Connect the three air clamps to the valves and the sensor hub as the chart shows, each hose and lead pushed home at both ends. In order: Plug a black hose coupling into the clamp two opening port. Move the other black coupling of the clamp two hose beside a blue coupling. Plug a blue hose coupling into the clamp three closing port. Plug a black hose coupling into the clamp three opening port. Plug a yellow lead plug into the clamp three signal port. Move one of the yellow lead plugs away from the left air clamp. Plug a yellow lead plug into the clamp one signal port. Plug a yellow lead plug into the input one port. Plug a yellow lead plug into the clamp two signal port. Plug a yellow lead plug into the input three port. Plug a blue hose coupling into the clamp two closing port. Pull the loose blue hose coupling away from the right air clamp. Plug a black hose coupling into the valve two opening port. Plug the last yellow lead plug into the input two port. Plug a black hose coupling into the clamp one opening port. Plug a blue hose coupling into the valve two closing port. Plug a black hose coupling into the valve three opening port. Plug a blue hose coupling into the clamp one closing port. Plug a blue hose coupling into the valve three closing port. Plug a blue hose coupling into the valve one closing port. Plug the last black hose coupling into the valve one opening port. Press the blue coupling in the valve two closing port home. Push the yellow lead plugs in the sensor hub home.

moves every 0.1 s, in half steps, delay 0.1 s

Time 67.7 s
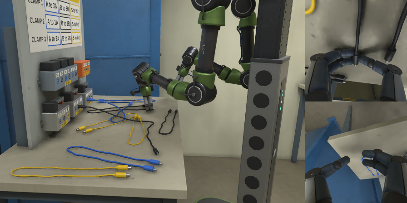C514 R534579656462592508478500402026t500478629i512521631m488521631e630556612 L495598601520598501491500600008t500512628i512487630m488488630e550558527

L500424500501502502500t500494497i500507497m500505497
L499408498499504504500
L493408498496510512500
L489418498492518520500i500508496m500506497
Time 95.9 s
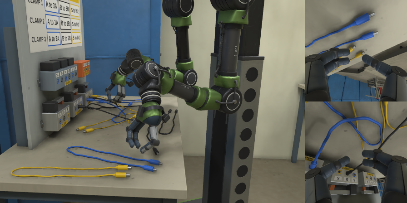C514 R449579562471592473568500426026t500478629i512521631m488521631e541556614 L493584436471594481562503421026t500522630i512479631m488479631e569558502

B509501532
B506500522
B503500512
hold
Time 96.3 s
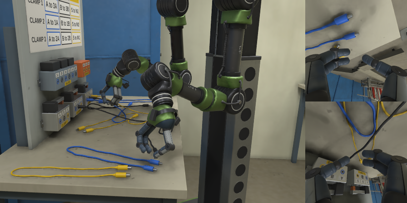C514 R447579552473592472573500431026t500478629i512521631m488521631e535556611 L499584430472594479567503426026t500522630i512479631m488479631e571558501

hold
hold
hold
hold
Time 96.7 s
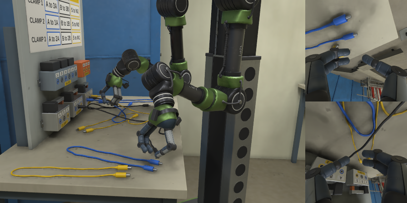C514 R447579552473592471573500431026t500478629i512521631m488521631e535556611 L499584430472594478567503426026t500522630i512479631m488479631e571558501

hold
R503490501e500492500 L503490501e500492500
R503478501e500478500 L503478501e500478500
R503460501e500462500 L503460501e500462500
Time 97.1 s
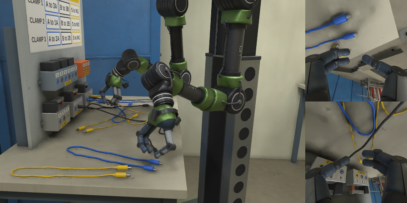C514 R447578552473592471573500431026t500478629i512521631m488521631e535555611 L499582430473594478567503426026t500522630i512479631m488479631e571557501

R503444501e497452499 L503444501e497450499
R501434502e497446497 L501434502e497446497
R501432502e497446497 L501432502e497444497
R501438502e497446499 L501436502e497444499
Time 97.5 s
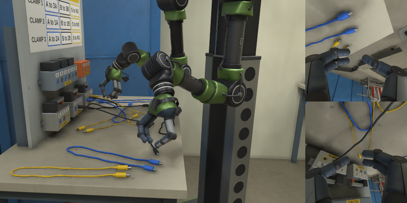C514 R447568552473592471573500431026t500478629i512521631m488521631e534547611 L499573430472594478567503426026t500522630i512479631m488479631e571549500

R503444501e499446498 L503442501e500446500
R503446501e500446500 L503446501e500446500
R503446501e500446500 L503446501e500446500
R503446501e500446500 L503446501e500446500
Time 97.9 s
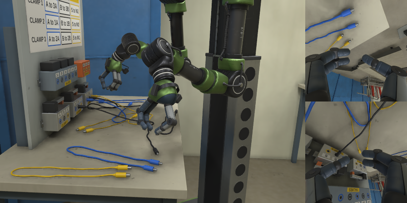C514 R447559552473592471573500431026t500478629i512521631m488521631e534538611 L499564430472594478567503426026t500522630i512479631m488479631e571540500

R500448500e500446500 L503448501e500446500
R500450500e500446500 L503450501e500446500
R501456502e503444503 L501458502e503446501
R503470501e503458503 L501470502e503458501
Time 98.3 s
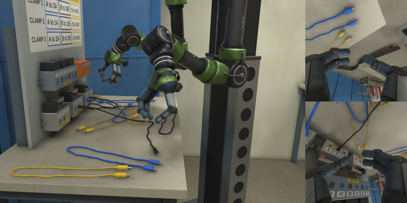C514 R447551552473592471573500431026t500478629i512521631m488521631e534529611 L499556430473594478567503426026t500522630i512479631m488479631e571531500

hold
hold
hold
R500498500
R499506492
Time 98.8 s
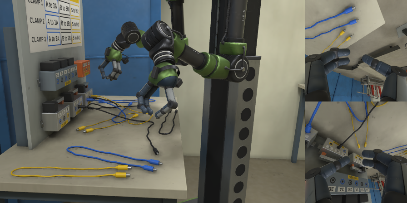C514 R447549552473592471573500431026t500478629i512521631m488521631e535526611 L499554430473594478567503426026t500522630i512479631m488479631e571528501

R496520482501502497500
R491540463504502494500
R482560445505504492500
R477580425509504488500
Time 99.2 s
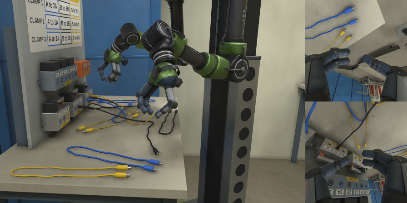C514 R446553549475593473572499431026t500478629i512521631m488521631e531527608 L499554430472594478567503426026t500522630i512479631m488479631e571528501

R472596412510506488500
R471604404510506488500 L502498499
R471606402510506488500
R470602407511506490500
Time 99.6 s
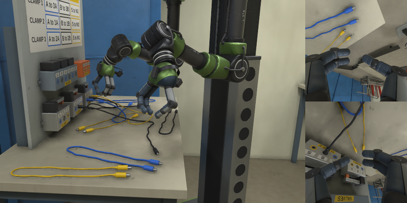C514 R441569534480596479570499428026t500478629i512521631m488521631e519528596 L499554430473594478567503426026t500522630i512479631m488479631e571528501

R471598415512506491500
R475586430509504495500
R478572446505502496500
R485550465503502497500
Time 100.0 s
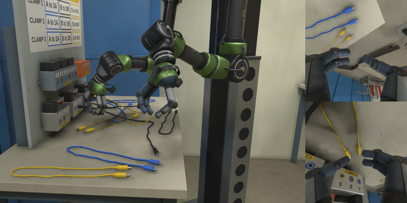C514 R436585521484598486568500426026t500478629i512521631m488521631e509525583 L499554430473594478567503426026t500522630i512479631m488479631e571528501

R489532481
hold
hold
R501500502
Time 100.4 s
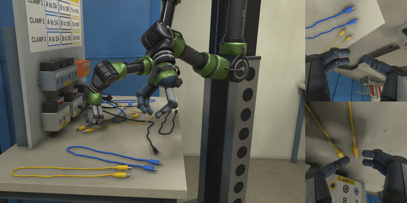C514 R434591517485598487567500426026t500478629i512521631m488521631e507524579 L499554430472594478567503426026t500522630i512479631m488479631e571528501

hold
hold
R501506502
R501514502
R499524504
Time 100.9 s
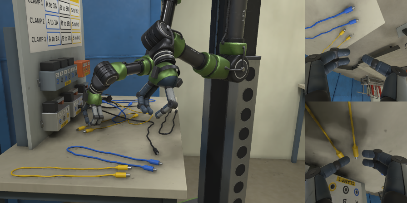C514 R434592517485598487567500426026t500478629i512521631m488521631e507524579 L499554430472594478567503426026t500522630i512479631m488479631e571528501

R499530504
R501532504498500501500
R501528502
R503522501
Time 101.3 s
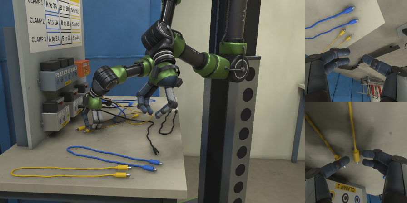C514 R434597517485598486567500426026t500478629i512521631m488521631e506524579 L499554430472594478567503426026t500522630i512479631m488479631e571528501

R501514502t500504500i500496500m500496500
R501510502t500505500i500495500m500495500
R501506502i500495500m500495500
R501506504t500505500i500495500m500495500
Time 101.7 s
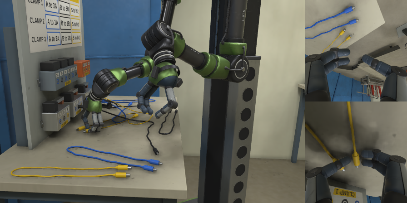C514 R434599517485598486567500426018t500482629i512517630m488517631e506524578 L499554430472594478567503426026t500522630i512479631m488479631e571528501

R501506504t500504501i500496501m500495500
Rt500504501i500496501m500495500
Rt500499501i500501501m500495500
Rt500502499i500499500m500498499
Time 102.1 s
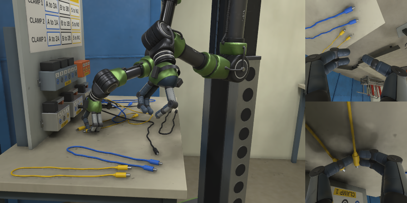C514 R434599517485598486567500426011t500485629i512513630m488513631e506524578 L499554430472594478567503426026t500522630i512479631m488479631e571528501

Rt500506496i500496498m500496497
Rt500511493i500493496m500493495
Rt500511493i500492496m500492495
R503502503i500492497
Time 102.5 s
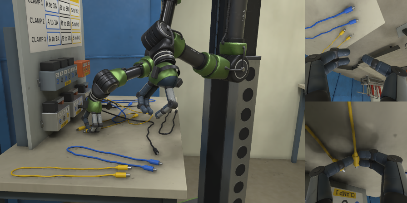C514 R434599517485598486567500426008t500487627i512513629m488512630e506524578 L499554430472594478567503426026t500522630i512479631m488479631e571528501

R503496503t500509495m500492496
R508486504
R513472502500498500500
R525458497500494500500t500506498i500494498m500494497
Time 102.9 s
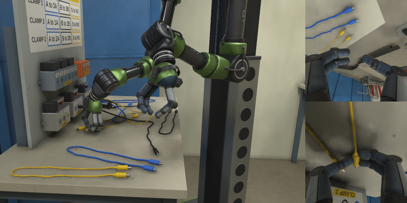C514 R435598517485598486567500426008t500487627i512513630m488512630e507524579 L499554430473594478567503426026t500522630i512479631m488479631e571528501

R535454490500490500500
R544460482500482500500t500505498m500495497
R549472471500472500500i500494497
R553484464500462500500
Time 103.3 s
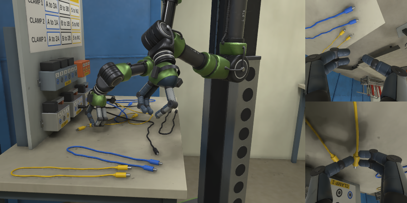C514 R441591515486598485573500432008t500487628i512513630m488511630e510525582 L499554430472594478567503426026t500522630i512479631m488479631e571528501

R553494457500456500500
R552500456500454500500
R551502454500452500500
R551504454500452500500
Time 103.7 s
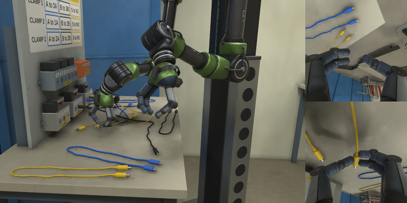C514 R449591507491598483588500452008t500487628i512513630m488511630e513526583 L499554430472594478567503426026t500522630i512479631m488479631e571528501

R551504454498450501500
R551504454498452501500
R553504453498452501500
R550504456500454500500
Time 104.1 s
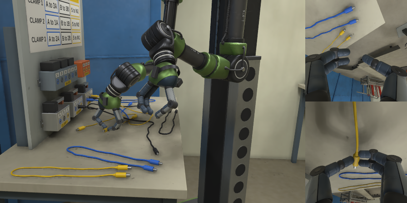C514 R458592499495598481598500478008t500487628i512513630m488511630e515526584 L499554430472594478567503426026t500522630i512479631m488479631e571528501

R545504460499458498500
R537502467499464498500
R528500477497474499500
R519500487498484501500
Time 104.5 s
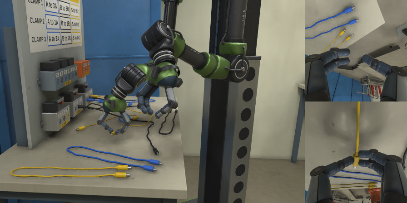C514 R464592493500598480600500500008t500487628i512513630m488511630e515526583 L499554430472594478567503426026t500522630i512479631m488479631e571528501

R511500494498492501500t500505498i500493496m500495498
hold
hold
R501498502
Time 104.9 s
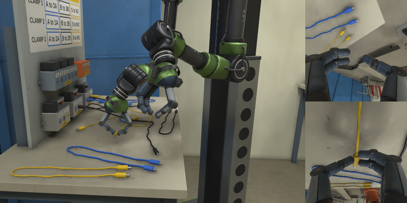C514 R466592492501598480600500503008t500487628i512513630m488511630e516526583 L499554430472594478567503426026t500522630i512479631m488479631e571528501

hold
hold
hold
R495498504500502500500
R485498505500506500500
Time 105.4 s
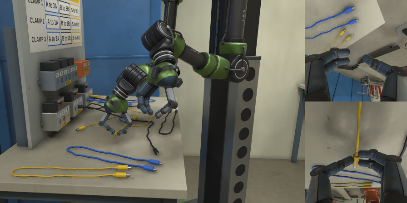C514 R465592492501598480600500503008t500487628i512513630m488511630e516526583 L499554430472594478567503426026t500522630i512479631m488479631e571528501

R469496509500514500500
R456496514500520500500
R442494517500526500500
R434494518500530500500
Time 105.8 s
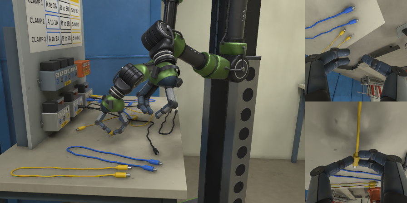C514 R459592494499598480600500494008t500487628i512513630m488511630e514526582 L499554430472594478567503426026t500522630i512479631m488479631e571528501

R433492509500530500500
R438494499500526500500
R447494483501522502500
R457496469501516502500
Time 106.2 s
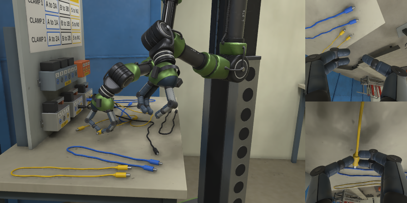C514 R448591494496598480598499478008t500487628i512513630m488511630e509524576 L499554430472594478567503426026t500522630i512479631m488479631e571528501

R463496458501514502500
R466498455500510500500
R471498455500508500500
R475498460500508500500
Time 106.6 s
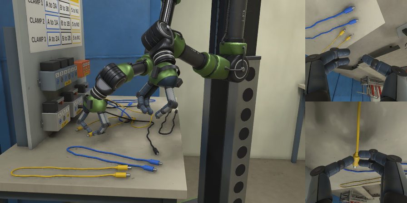C514 R442591487494598481596500472008t500487628i512513630m488511630e504520567 L499554430472594478567503426026t500522630i512479631m488479631e571528501

R480498469
R486498480500504500500
R492498490
Rt500505498i500493495m500496497
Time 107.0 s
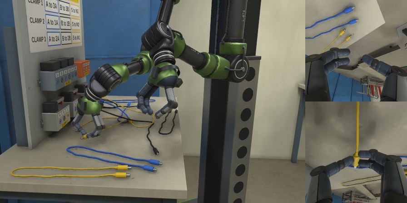C514 R440591482494598481595500469008t500487628i512513630m488511630e501517561 L499554430472594478567503426026t500522630i512479631m488479631e571528501

hold
hold
hold
hold
